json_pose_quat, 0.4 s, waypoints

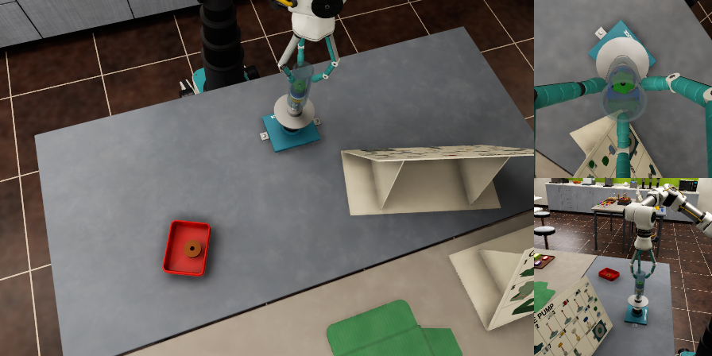R 490 23 1082, 0 0 -100, -18 98 0, 45, tips 0 -28 199, 25 15 199, -25 14 199. Base. Camera 934 -310 1791, -32 19 -93, 43 90 4
{"arm": {"position": [0.490, 0.023, 1.082], "rotation": [0.002, 0.091, -0.996, -0.001], "gripper": 0.045, "thumb": [0.000, -0.028, 0.199], "index": [0.025, 0.015, 0.199], "middle": [-0.025, 0.014, 0.199]}, "base": [0.000, 0.000, 0.000]}

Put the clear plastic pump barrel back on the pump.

{"arm": {"position": [0.489, 0.023, 1.054], "rotation": [0.001, 0.091, -0.996, -0.002], "gripper": 0.030, "thumb": [0.000, -0.017, 0.197], "index": [0.008, 0.005, 0.194], "middle": [-0.007, 0.005, 0.194]}}
